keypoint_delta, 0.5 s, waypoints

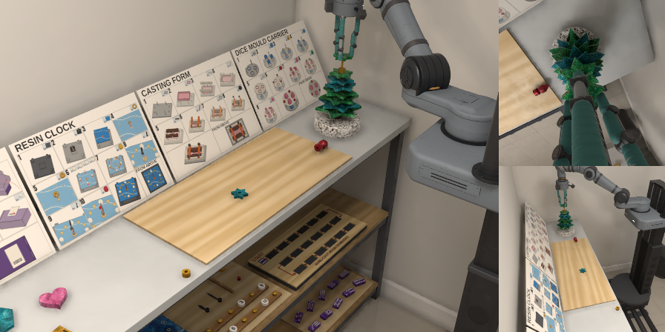R 317 795 2028, 0 100 0, 41 0 91, 41. Base. Camera 1075, 0 52 85, 100 -1 0

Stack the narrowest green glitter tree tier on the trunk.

R500533500502500505498500495 B500500500
